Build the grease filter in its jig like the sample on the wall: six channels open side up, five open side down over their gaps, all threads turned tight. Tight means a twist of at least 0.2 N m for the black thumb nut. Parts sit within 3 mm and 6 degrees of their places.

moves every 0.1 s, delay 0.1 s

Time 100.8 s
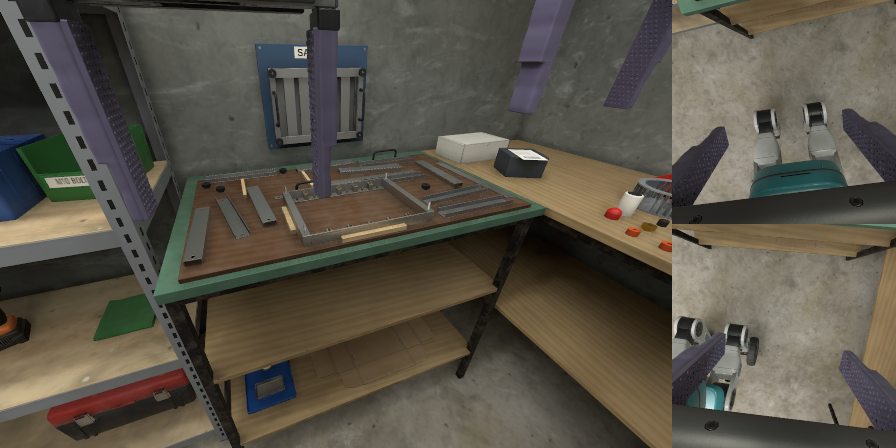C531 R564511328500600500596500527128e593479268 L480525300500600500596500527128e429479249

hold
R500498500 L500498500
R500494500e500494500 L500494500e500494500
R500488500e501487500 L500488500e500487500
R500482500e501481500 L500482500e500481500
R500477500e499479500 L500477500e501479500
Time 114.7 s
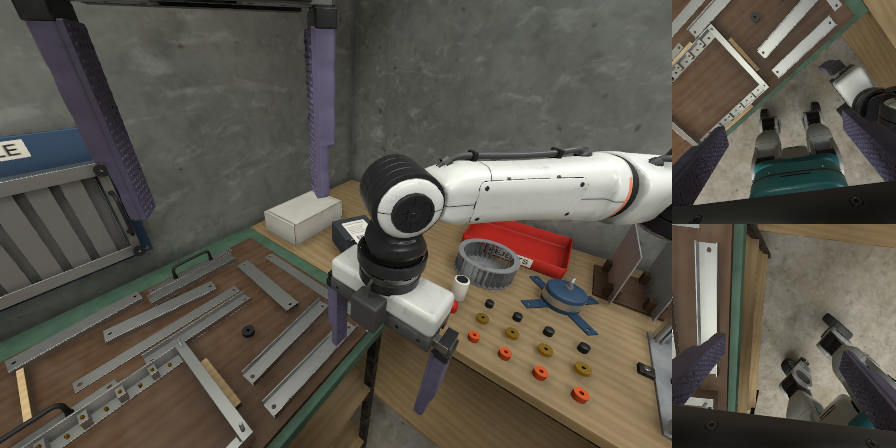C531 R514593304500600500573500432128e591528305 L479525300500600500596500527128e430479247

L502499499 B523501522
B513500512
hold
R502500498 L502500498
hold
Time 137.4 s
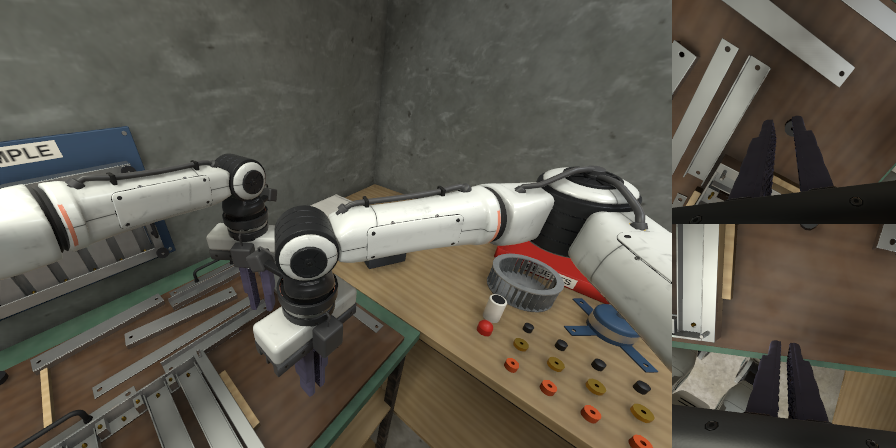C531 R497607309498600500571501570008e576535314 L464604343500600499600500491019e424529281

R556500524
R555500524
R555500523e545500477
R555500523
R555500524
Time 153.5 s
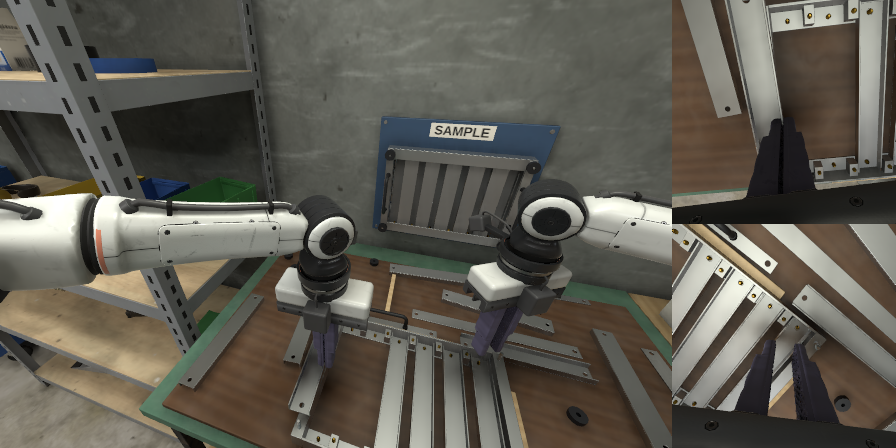C531 R566606321500600500600500505019e626541277 L499609315500600501596500471001e434526282

R512499505500541500500 L507500493
R512498504500541500500 L502500498
R512498504500541500500 L501500500500500499500
R512499504500541500500 L500500500
R512499504500541500500
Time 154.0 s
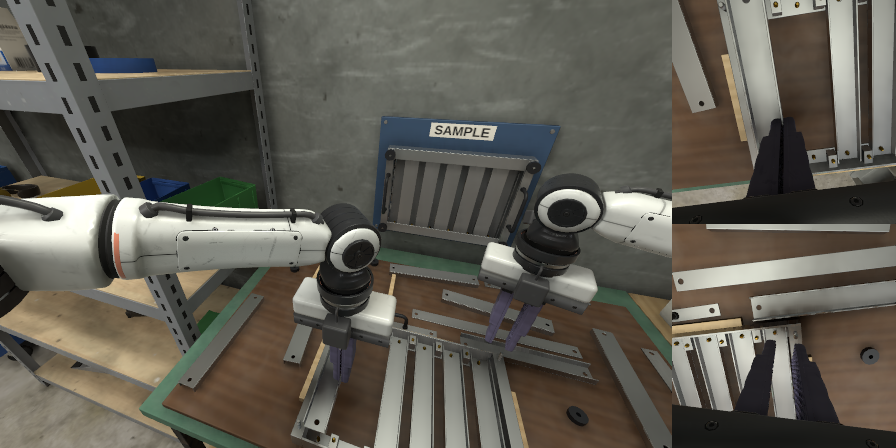C531 R573605324500600499574500433019e628541273 L503609312500600500595500470001e435526282

R512499504500542500500
R512499504500542500500
R512499504500541499500
R511499504500539499500
R510499504500536500500
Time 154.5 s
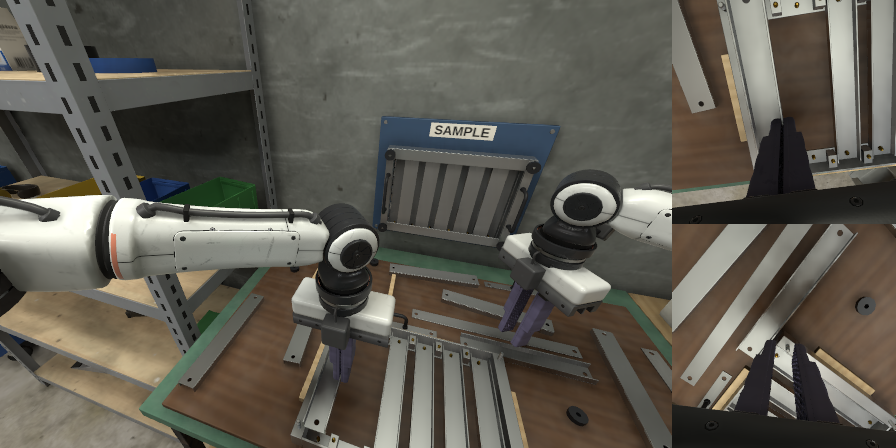C531 R579604326500600499513499401019e629542271 L502609312500600500595500470001e435526282

R508499503500527500500
R505500502500517500500
R502500501501508500500
hold
hold
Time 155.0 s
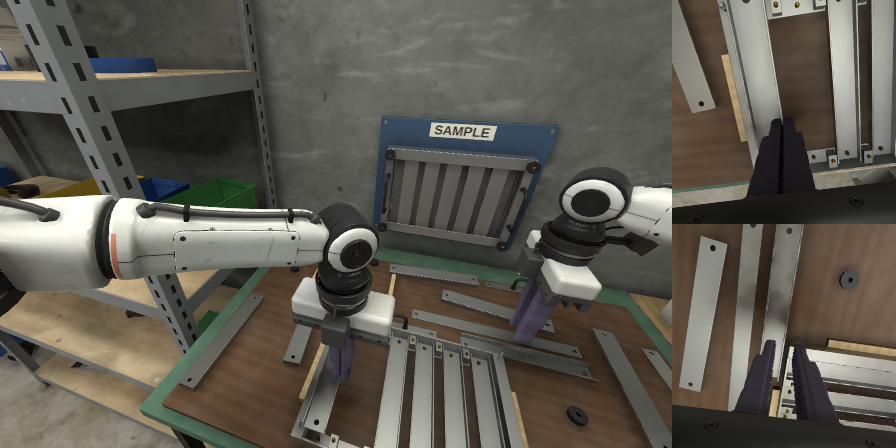C531 R582604327500600500469500405019e630542269 L502609312500600500595500470001e435526282

hold
L501510500
L501519500
L500520500
L500516500
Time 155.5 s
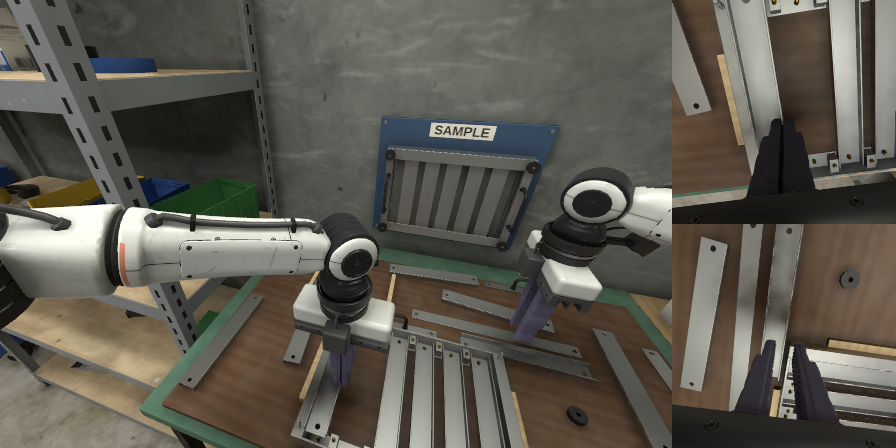C531 R582604327500600500469500405019e630542269 L503615312500600500595500470001e435530283

L500513500
L500512500
L500511500
L500510500
L500507500
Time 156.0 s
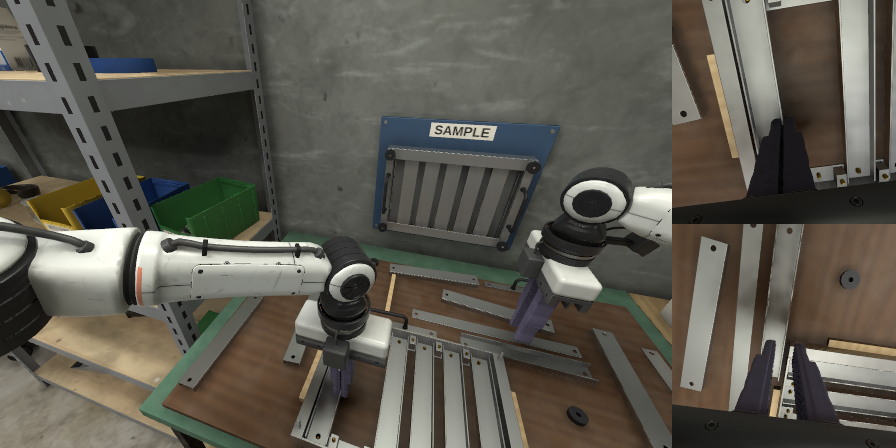C531 R582604327500600500469500405019e630542269 L503622312500600500595500470001e436534283

L500504500
hold
hold
hold
R501509499 L500500500500500500510
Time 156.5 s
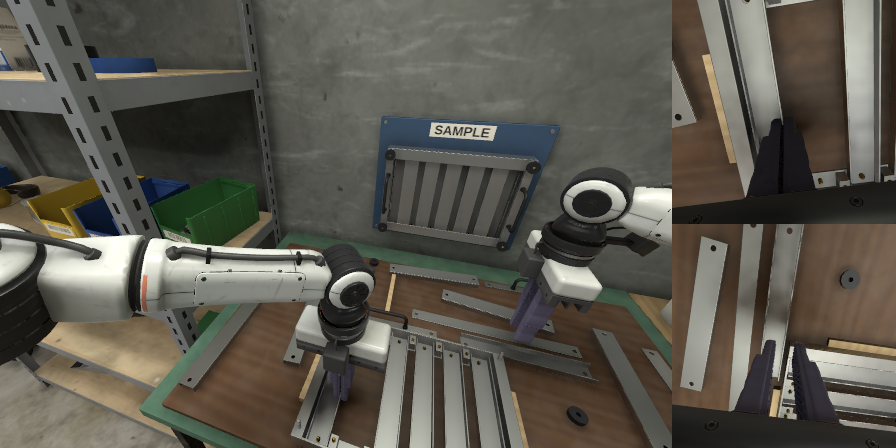C531 R582604327500600500469500405019e630542269 L503623312500600500595500470001e436535283

R502519498 L500500500500500500508
R503531497
R504538497500500499500
R503534498
R501524499
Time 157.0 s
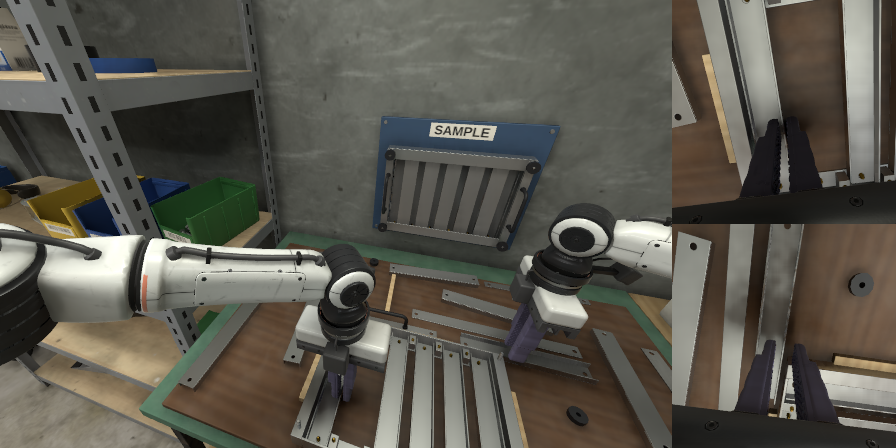C531 R583620326501600500470500405019e630543268 L503623312500600500595500470008e436535283

R500514499
R500507500500500500481 L500498500
R500503500 L500488500
L498476501e498484498
L487466504e489479496
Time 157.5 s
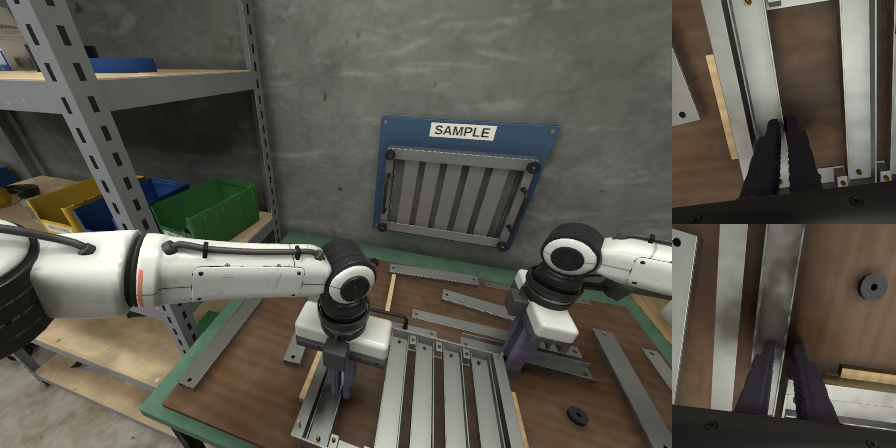C531 R584624325500600500469500405019e630544268 L502618312500600500595500470008e435531283

L474462508500501500538e479480494
L459472514e469486492
L447487518e463494490
L441495519499501501500e462501489
L440497520e465502488
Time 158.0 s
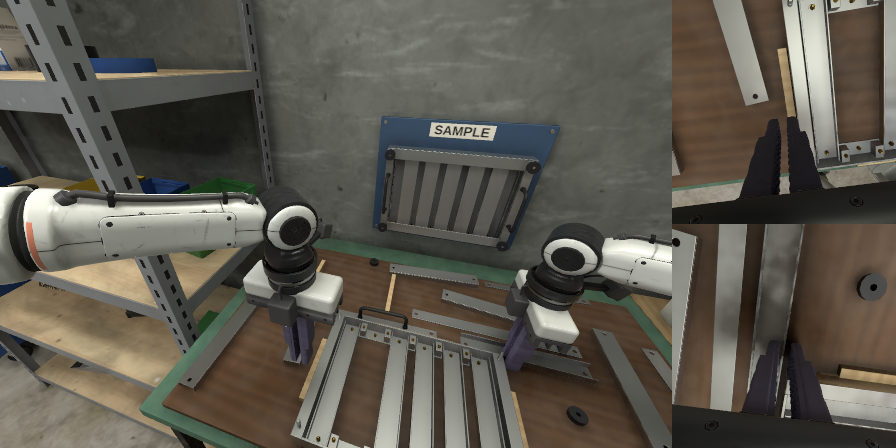C531 R584624325500600500469500405001e630544268 L479606320500600500595500468024e418525278

L440497520500501500500e467502487
L440497519500501500500e470502486
L442497519e476503488
L447497518500501501500e481502489
L460498513
